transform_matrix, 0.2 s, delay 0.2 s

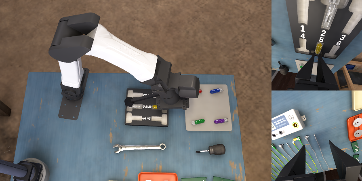R 397 -296 115, -2 0 -100, 1 100 0, 75. L 382 289 21, 31 3 -95, -11 99 0, 13. Camera 346 -56 989, -7 37 -93, 99 16 -1
right matrix: -1.000 0.013 -0.021 0.397 0.013 1.000 0.002 -0.296 0.021 0.002 -1.000 0.115; gripper: 0.075
left matrix: -0.945 -0.115 0.305 0.382 -0.110 0.993 0.034 0.289 -0.307 -0.001 -0.952 0.021; gripper: 0.013

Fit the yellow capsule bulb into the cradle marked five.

left matrix: -0.945 -0.115 0.307 0.382 -0.110 0.993 0.034 0.289 -0.309 -0.001 -0.951 0.019; gripper: 0.028
